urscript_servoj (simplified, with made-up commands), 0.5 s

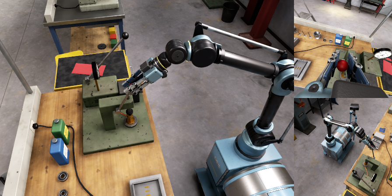R joints -81 9 70 11 40 -15, 350 783 399, -1 77 -64, 100 2 0, 27. Camera -275 831 1059, 64 -13 -76, -20 -98 0
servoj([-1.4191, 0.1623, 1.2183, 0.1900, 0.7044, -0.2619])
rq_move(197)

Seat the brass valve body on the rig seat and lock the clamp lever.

servoj([-1.3890, -0.0529, 1.4055, 0.2277, 0.7044, -0.2930])
rq_move(219)
